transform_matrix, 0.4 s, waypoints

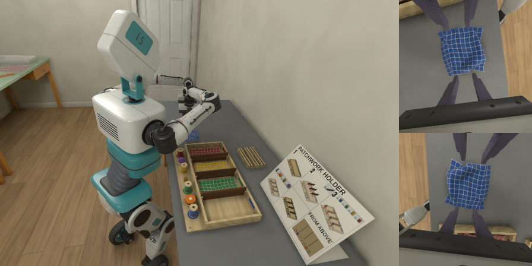R 480 42 94, 0 0 -100, 75 -66 0, 42. L 578 155 94, 0 0 -100, -75 66 0, 42. Base. Camera -384 -773 803, 65 54 -53, 67 -74 7
right matrix: 0.658 0.753 0.002 0.480 0.753 -0.658 0.004 0.042 0.004 -0.001 -1.000 0.094; gripper: 0.042
left matrix: -0.657 -0.754 -0.003 0.578 -0.754 0.657 0.003 0.155 0.000 0.004 -1.000 0.094; gripper: 0.042
base: 0.000 0.000 0.000

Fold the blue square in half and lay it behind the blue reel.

right matrix: 0.658 0.753 -0.001 0.484 0.753 -0.658 0.004 0.037 0.002 -0.003 -1.000 0.088; gripper: 0.036
left matrix: -0.658 -0.753 0.001 0.573 -0.753 0.658 -0.002 0.158 0.001 -0.003 -1.000 0.088; gripper: 0.036
base: 0.000 0.000 0.001
